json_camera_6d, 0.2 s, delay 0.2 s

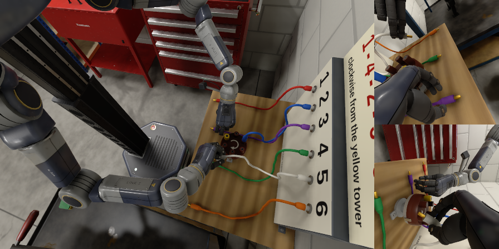R 120 116 633, 80 18 58, -4 -94 34, 10, tips 15 35 124, 24 61 125, 7 60 125, -10 43 56, -22 42 51. L 142 7 799, 4 42 91, 12 -90 41, 27, tips 15 -25 125, 24 -68 126, 6 -68 125, -10 -40 66, -21 -39 59. Base. Camera 1586, -13 -42 -90
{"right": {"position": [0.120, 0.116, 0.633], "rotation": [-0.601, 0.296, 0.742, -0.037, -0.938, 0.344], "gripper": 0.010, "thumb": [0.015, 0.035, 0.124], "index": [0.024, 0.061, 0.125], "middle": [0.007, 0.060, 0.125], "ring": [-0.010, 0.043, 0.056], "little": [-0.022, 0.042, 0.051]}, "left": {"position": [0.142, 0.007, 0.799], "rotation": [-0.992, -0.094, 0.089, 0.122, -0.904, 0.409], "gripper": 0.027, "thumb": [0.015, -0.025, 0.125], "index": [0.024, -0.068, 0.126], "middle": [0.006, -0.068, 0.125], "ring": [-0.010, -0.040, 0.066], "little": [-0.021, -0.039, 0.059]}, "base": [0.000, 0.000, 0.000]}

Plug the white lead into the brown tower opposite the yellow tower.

{"right": {"position": [0.171, 0.081, 0.625], "rotation": [-0.216, 0.415, 0.884, -0.156, -0.908, 0.389], "gripper": 0.000, "thumb": [0.019, 0.064, 0.111], "index": [0.021, 0.046, 0.119], "middle": [0.005, 0.044, 0.117], "ring": [-0.010, 0.043, 0.056], "little": [-0.021, 0.041, 0.051]}, "left": {"position": [0.141, 0.007, 0.799], "rotation": [-0.991, -0.095, 0.090, 0.124, -0.905, 0.408], "gripper": 0.028, "thumb": [0.015, -0.025, 0.125], "index": [0.024, -0.068, 0.126], "middle": [0.006, -0.068, 0.126], "ring": [-0.010, -0.040, 0.065], "little": [-0.021, -0.039, 0.059]}, "base": [0.000, 0.000, 0.000]}
